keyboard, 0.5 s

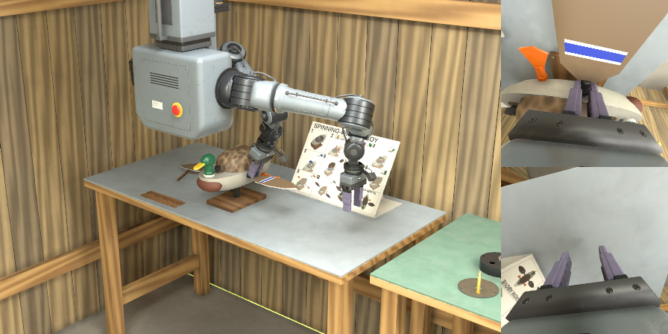R 346 1027 2472, 0 100 0, -68 0 -74, 53. L 2 994 2722, -31 91 29, -67 1 -74, 16. Base. Camera 1941, 0 34 94, 100 1 0

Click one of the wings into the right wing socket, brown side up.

L> d8 r1 s6 x16
